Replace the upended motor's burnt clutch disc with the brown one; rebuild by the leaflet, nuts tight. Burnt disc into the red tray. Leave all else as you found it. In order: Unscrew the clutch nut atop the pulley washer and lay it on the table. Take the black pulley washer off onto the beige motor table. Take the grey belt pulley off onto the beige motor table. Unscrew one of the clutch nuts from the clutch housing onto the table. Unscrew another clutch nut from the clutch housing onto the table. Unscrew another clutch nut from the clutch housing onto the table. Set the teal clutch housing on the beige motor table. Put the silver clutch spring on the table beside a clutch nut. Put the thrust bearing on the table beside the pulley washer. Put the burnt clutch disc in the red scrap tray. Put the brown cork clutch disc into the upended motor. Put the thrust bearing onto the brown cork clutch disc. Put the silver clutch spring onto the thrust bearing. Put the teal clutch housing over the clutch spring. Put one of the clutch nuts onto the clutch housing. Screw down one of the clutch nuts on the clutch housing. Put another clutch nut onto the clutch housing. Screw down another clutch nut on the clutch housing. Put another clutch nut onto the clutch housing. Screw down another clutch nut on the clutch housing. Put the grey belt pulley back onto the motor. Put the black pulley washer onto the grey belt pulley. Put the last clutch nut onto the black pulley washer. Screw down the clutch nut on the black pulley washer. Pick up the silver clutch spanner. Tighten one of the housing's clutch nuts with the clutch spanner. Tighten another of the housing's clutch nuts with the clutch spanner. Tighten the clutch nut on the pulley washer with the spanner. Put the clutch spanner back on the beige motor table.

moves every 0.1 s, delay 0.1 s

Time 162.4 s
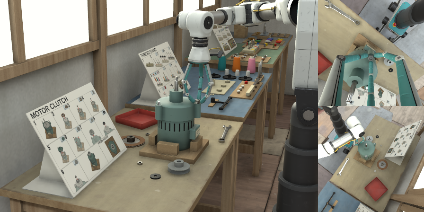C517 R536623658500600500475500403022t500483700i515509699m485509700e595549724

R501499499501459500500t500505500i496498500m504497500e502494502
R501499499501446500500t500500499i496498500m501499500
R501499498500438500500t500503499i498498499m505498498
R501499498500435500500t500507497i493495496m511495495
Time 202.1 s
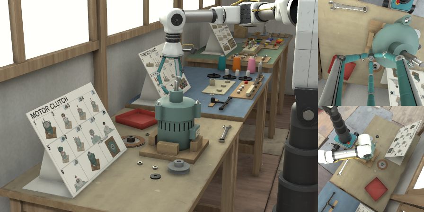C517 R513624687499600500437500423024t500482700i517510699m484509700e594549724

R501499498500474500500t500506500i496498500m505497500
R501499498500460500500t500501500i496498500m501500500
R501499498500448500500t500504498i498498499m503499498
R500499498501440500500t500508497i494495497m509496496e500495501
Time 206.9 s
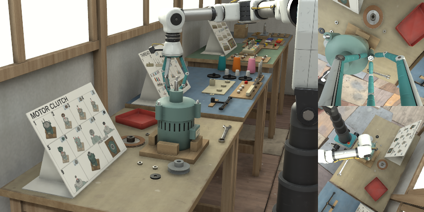C517 R513623687500600500550500587027t500480700i517510699m483510700e593546724

R501499498500564500500
R501499498500563500500
R501499499501563500500
R500499499501563500500e500500500
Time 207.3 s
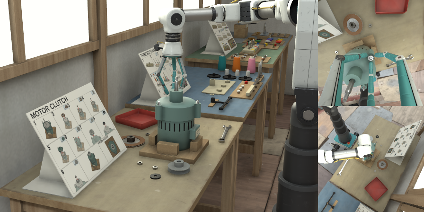C517 R513623687500600499597500526027t500480700i517510699m483510700e594547724

R500499499500564500500
R500499498500564500500
R501499498500564500500
R501499498500563500500
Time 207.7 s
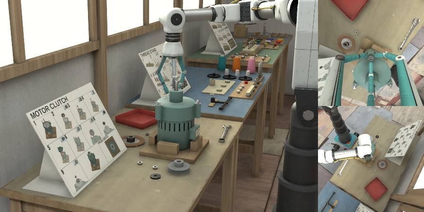C517 R513623687500600499587500450027t500480700i517510699m483510700e594547724

R501499499500563500500
R501499499500564500500e501501500
R501499499500564500500
R501499499500564500500
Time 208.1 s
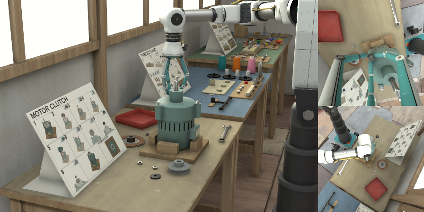C517 R513623687500600499527500404027t500480700i517510699m483510700e594548724

R501499499500563500500
R501499499500560500500
R500499498500542500500
hold
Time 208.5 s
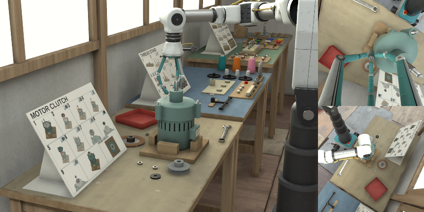C517 R513623687499600500452500412027t500480700i517510699m483510700e594549724

hold
hold
hold
R501499499500498500500t500503500i498499500m503498500
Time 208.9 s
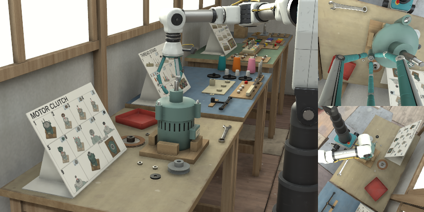C517 R513623687499600500437500423027t500480700i517510699m483510700e594549724

R501499499500494500500t500506500i496497500m505497500
R501499499500485500500
R501499499500474500500t500506500i496498500m505497500
R501498498501459500500t500506500i496498500m505497500e500495501
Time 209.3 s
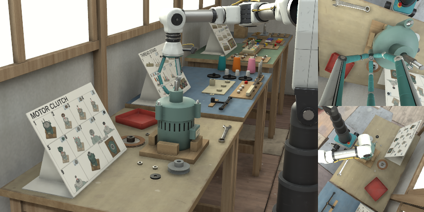C517 R513623687500600500443499418018t500485700i514508699m487508700e594549724

R501499498501446500500t500501500i501500500m501500500
R501499498500438500500t500504498i496496498m507497497
R501499498500435500500t500509496i490493496m512494495
R501499499500434500500t500512495i486491494m516492493
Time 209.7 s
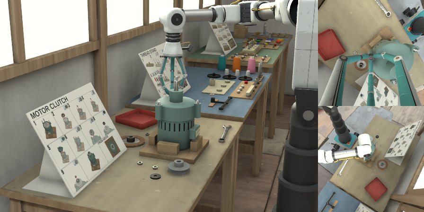C517 R513623687500600500508500400015t500487700i512507699m488506700e594548724

R501498499500433500500i488492495m515493494
R501498499500433500500
R501498498500433500500e501495501
R501498498500434500500
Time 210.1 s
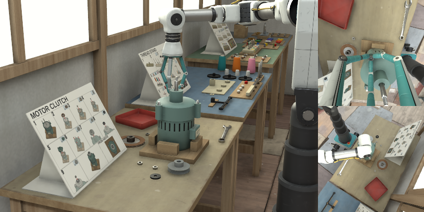C517 R513623687500600499578499438013t500488699i511507699m488506699e594548724

R501498499500434500500
R501498499500434501500
R501498499500434501500
R501498499500433501500
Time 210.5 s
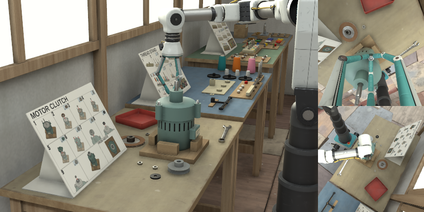C517 R513623687500600499599500514013t500488699i511506699m489506699e593547724

R501498499500433500500
R501498499500433500500
R501498499500434500500e501495501
R501498499500434501500i488494495
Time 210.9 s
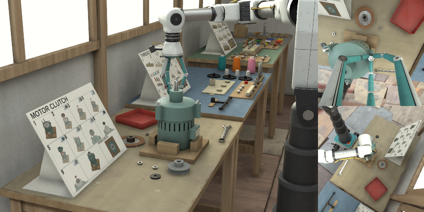C517 R513623687501600499557500582013t500488699i511506699m489506699e593546724

R501498499500434501500
R501498499500434500500
R501498499501434500500
R501498499500433500500
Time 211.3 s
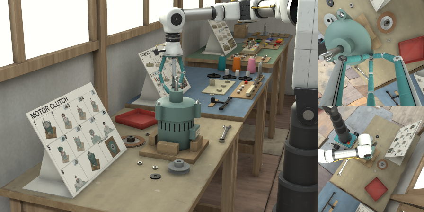C517 R513623687500600500490500600013t500488699i511507699m489506699e594545724

R501498499500433500500
R501498499500434500500
R500498499500434500500e501496501
R500498499500434500500
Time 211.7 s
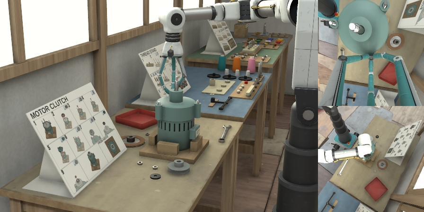C517 R513623687500600500415500553013t500488699i512507699m489507699e593545724

R500499499500437500500t500510497i486494495m513491494
R500499499500456500500
hold
R501499498500493500500
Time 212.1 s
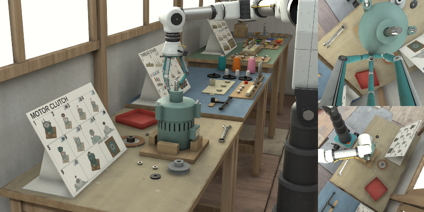C517 R513623687500600500401500489013t500488699i512506699m489506699e593544724

hold
hold
R501496499
R501493499
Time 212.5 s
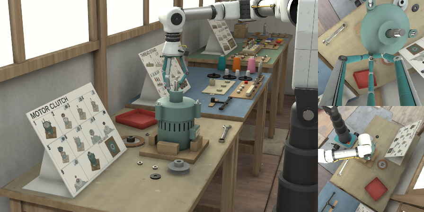C517 R513623687500600500401500486013t500488699i512507699m489506699e593544724

R500489499
R501488498m513490495
R501490498
hold
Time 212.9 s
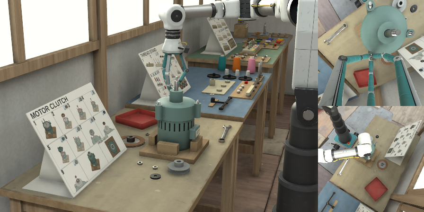C517 R513620687500600500401500486013t500488699i512507699m489506699e593543724

hold
hold
R500490499
R500482500500501500500
R499479503500505500500
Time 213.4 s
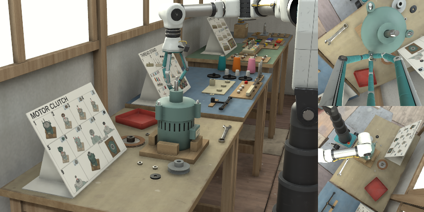C517 R513618687500600500401500486013t500488699i511507699m489506699e593542724

R498484508501509500500
R496492513501514500500
R494498517500518500500
R493503519500521500500
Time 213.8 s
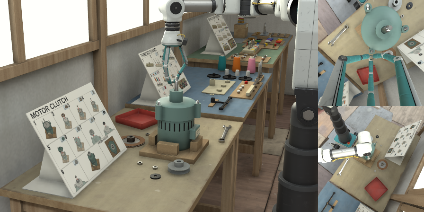C517 R512613690500600500400500495013t500488699i511507699m489506699e594540725

R493506519500522500500
R494509517501522500500
R494511516501523501500
R495513515501523501500e500501500
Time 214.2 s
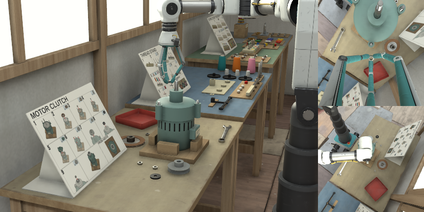C517 R509615697501600500402501521013t500488699i511507699m489506699e594541724

R495514514500523501500
R496515513500522500500
R496517512500522500500
R497519511500522500500
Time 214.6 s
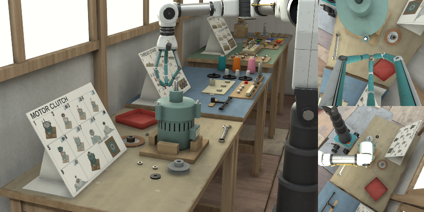C517 R507620702500600500412500548013t500488699i511507699m489506699e594542724

R496519510500522501500
R497519510501522501500
R496519510501523501500
R497520509500523500500t500509497m514491494
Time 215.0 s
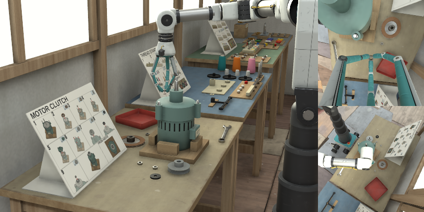C517 R506627707500600500429500570013t500488699i511507699m489506699e593545724

R497520509500522500500
R497520508500522500500
R498521507501522500500
R499521506501523501500
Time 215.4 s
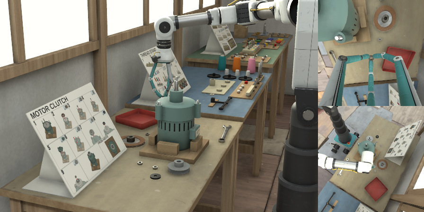C517 R505635710500600500451500587013t500488699i511507699m489506699e592548723

R498521505500522501500
R499521504500522501500
R499521504500522500500
R499521503500523500500
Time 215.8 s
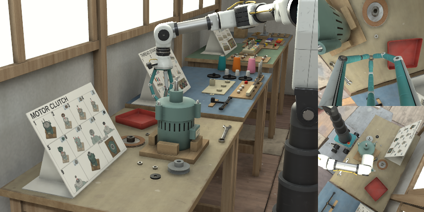C517 R504643713500600500477500597013t500488699i511507699m489506699e591551722

R499520503500523500500
R500519502500522501500
R500520501501522500500
R500519500501522500500
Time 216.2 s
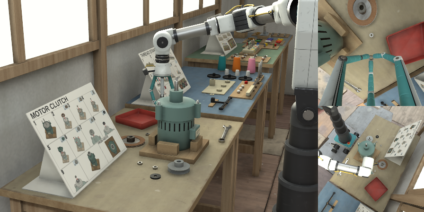C517 R503650714500600500504500600013t500488699i511507699m489506699e589555721

R500519499500523500500
R501519500500523501500
R501520500500522501500
R501523499501520500500
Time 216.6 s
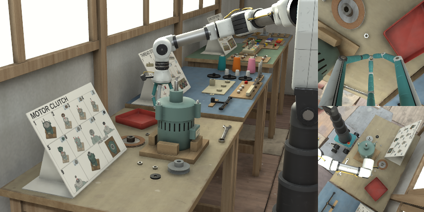C517 R503657715501600500529500596013t500488699i511507699m489506699e588558719

R500526499501518500500
R500527499500513500500
R501527499500508500500
R500523499500504501500
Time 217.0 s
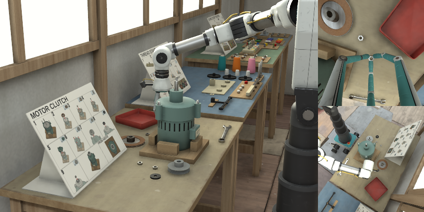C517 R503667715501600500552500585013t500488699i511507699m489506699e587562717

R501519499
R501511499
R501505499
hold
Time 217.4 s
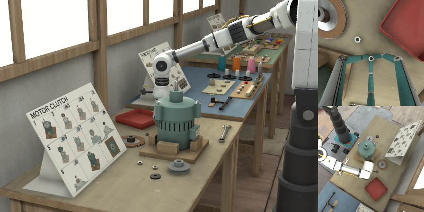C517 R503674715500600500556500583013t500488699i511507699m489506699e585566716

hold
hold
Rt500504499i493496498m508496497
Rt500501500i500500501m500500501
Rt500499500i501501500m499500500
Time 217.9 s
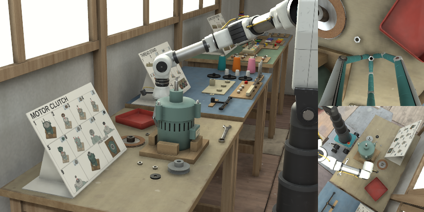C517 R503675715500600500555500583013t500487699i512507699m489506699e585566715

Rt500499500m498501500
Rt500498499i501501499m498501499
Rt500497500i502501500m497501500
Rt500497500i503502500m496502500
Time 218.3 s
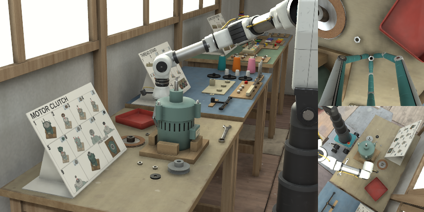C517 R503675715500600500555500583018t500485699i514508699m487507699e585566715

Ri501501500m498501500
Rm498501500
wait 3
R501490499t500494500i505502500m495503500
R501479499t500488500i510505500m490506500
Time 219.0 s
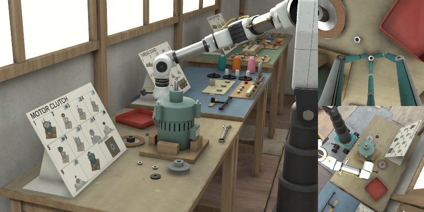C517 R503675715500600500555500583023t500483699i515509699m484509699e585566715

R501463498500501500500t500483500i514508500m486508500
R501451498500502499500t500485500i513508500m487508500
R500441498500505499500e507473511
R501436496500507499500e507471511
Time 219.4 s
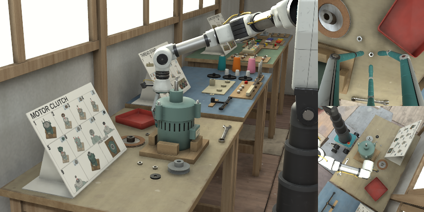C517 R503664715500600500556500583056t500465699i529517699m470517699e588561718

R503434492500509500500
R505434486500509500500
R506435480500508500500
R507437475500508499500
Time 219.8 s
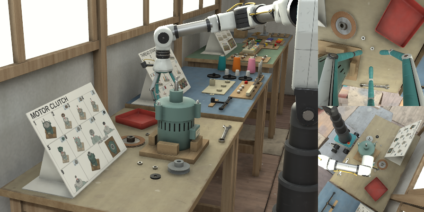C517 R504642713499600500564500577064t500462699i533519699m467519699e591551722

R508439470500508499500
R510442467499508499500
R511445462499508499500
R513449458500509499500
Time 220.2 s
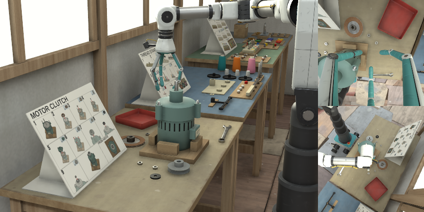C517 R506620703499600500571500570064t500462699i533519699m467519699e593544724

R513451454500509499500
R513453452500508499500
R514457450500508499500e490485497
R515462448500508499500
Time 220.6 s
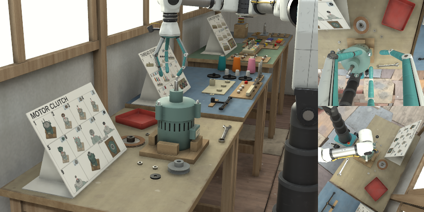C517 R510603688500600500578500562064t500462699i533519699m467519699e591539724

R515471450500507500500
R513483455499506500500
R510501467499504499500
R506515480499503499500
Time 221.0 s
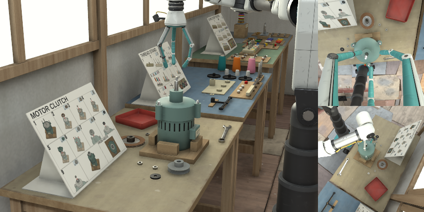C517 R515592671499600500584500555064t500462699i533519699m467519699e586535722

R503524490
R501526496
R501526498500500500500
R501527499
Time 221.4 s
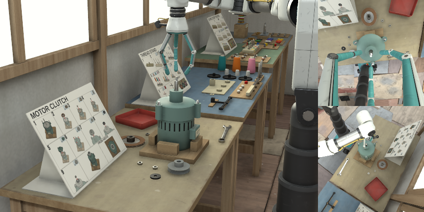C517 R516599666500600500585500553064t500462699i533519699m467519699e584538721

R501527499
R501526499
R501526499
R501526499
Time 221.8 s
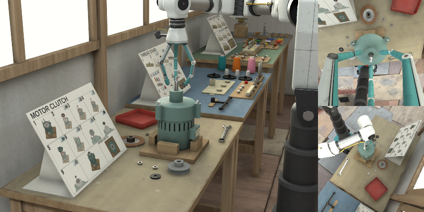C517 R516608666501600500585500553064t500462699i533519699m467519699e585542721

R501525498
R501522499
R501514498
hold
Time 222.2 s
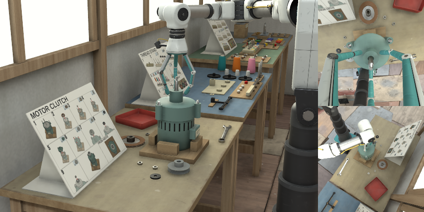C517 R516617666501600500585500553064t500462699i533519699m467519699e585545721

hold
hold
Rt500502500i498499500m502499500
Rt500504500i496498500m504498500
Rt500504500
